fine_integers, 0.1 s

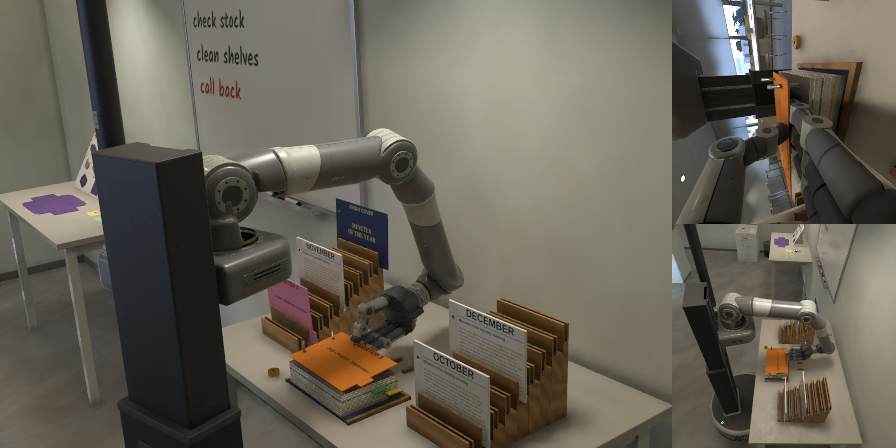R 372 -55 89, -93 22 -28, 26 -15 -96, 0, tips 0 -5 170, 30 11 189, 0 14 190, -30 17 190. Base. Camera -889 -1151 861, 71 64 -28, 66 -75 -6
37152,-5494,8924,-16006,-11655,9673,0,0,-461,16988,3034,1113,18943,0,1396,18979,-3034,1661,19006,0,0,0

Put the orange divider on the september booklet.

38534,-7553,8912,-16026,-11647,9684,0,0,310,16516,3034,651,18842,0,1128,18903,-3034,1117,18895,1,0,1
